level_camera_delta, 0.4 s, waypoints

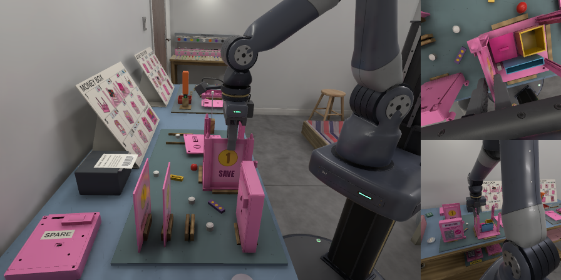R 64 290 582, 0 100 0, -2 0 100, 13. Base. Camera 443, 2 44 90, 100 -4 0

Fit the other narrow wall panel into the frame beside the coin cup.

R492457492500490500503 B500500500
